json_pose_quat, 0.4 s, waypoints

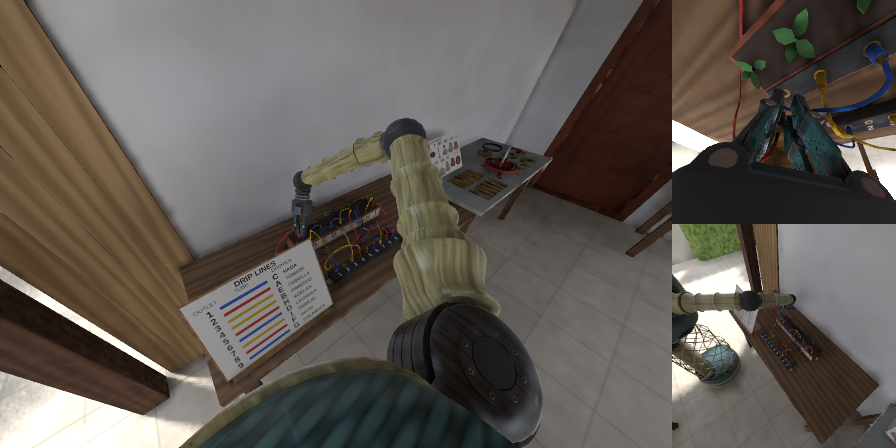R 757 -485 143, -18 32 -93, -86 -50 0, 12. Base. Head -45 42. Camera 109 -60 859, 52 -53 -67, -71 -70 0
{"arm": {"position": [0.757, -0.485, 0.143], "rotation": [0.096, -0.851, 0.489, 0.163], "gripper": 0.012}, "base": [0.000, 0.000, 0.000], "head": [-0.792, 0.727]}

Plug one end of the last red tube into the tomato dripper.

{"arm": {"position": [0.759, -0.489, 0.118], "rotation": [0.102, -0.851, 0.489, 0.165], "gripper": 0.000}, "head": [-0.790, 0.727]}
